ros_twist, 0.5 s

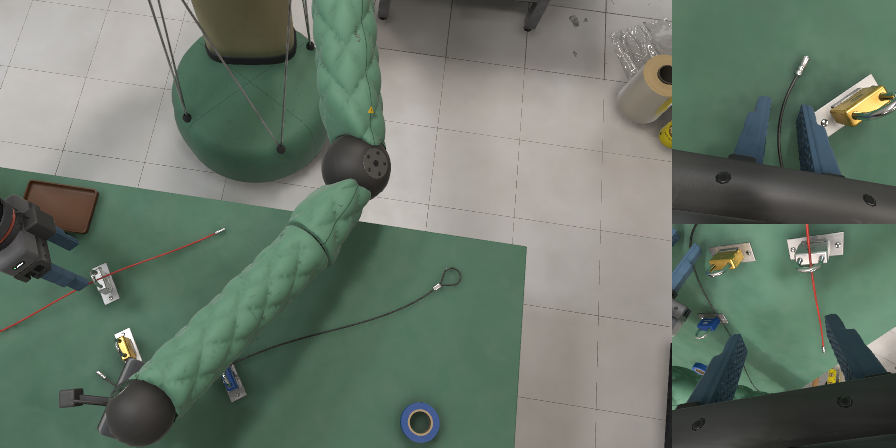R 776 -133 159, 15 40 -90, -85 -42 -32, 70. L 958 -87 24, -16 -44 -88, -94 33 0, 24. Camera 986 255 1034, -30 1 -96, 0 100 1

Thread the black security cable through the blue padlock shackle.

right_twist: {linear: {x: 0.001, y: 0.000, z: 0.000}, angular: {x: 0.00, y: 0.00, z: 0.00}}
right_gripper: {position: 0.070}
left_twist: {linear: {x: 0.000, y: 0.002, z: -0.020}, angular: {x: 0.00, y: 0.00, z: 0.00}}
left_gripper: {position: 0.000}
